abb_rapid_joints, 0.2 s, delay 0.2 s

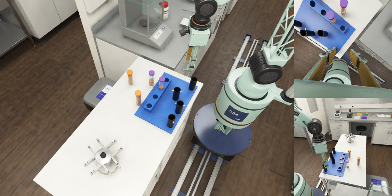R joints 63 -1 136 -2 44 -1, 204 -363 184, -2 -2 -100, -87 -48 3, 62. Torso joints 6. Base. Camera 992 -169 982, -48 -28 -83, -51 86 0
MoveAbsJ [63.3,-0.7,135.9,-2.0,44.5,-0.8], vmax, fine, tool0;
g_MoveTo 62.4;
Set_torso [5.7];
Set_base [0.0,0.0,0.0];

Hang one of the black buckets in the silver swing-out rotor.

MoveAbsJ [57.8,-0.3,141.5,0.0,38.8,19.0], vmax, fine, tool0;
Set_base [-0.2,0.0,0.0];
